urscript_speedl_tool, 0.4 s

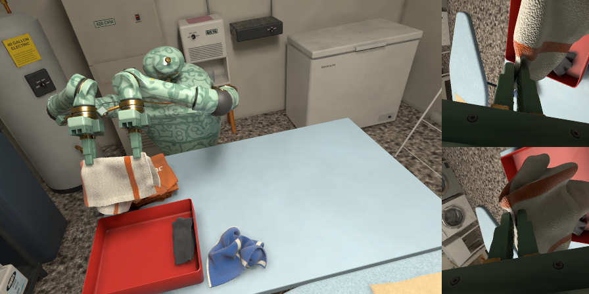R -435 455 608, 5 78 -63, -4 63 78, 7. L -298 457 619, 4 77 -64, -4 64 77, 6. Base. Camera 1584, -7 60 80, 99 12 0

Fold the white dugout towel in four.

speedl(in_tool([-0.003, 0.071, -0.091, -0.13, 0.08, 0.08]), a=5) # right
rq_move(243) # right
speedl(in_tool([-0.005, 0.057, -0.082, -0.13, 0.07, 0.09]), a=5) # left
rq_move(239) # left
set_base([0.000, 0.000, 0.000])
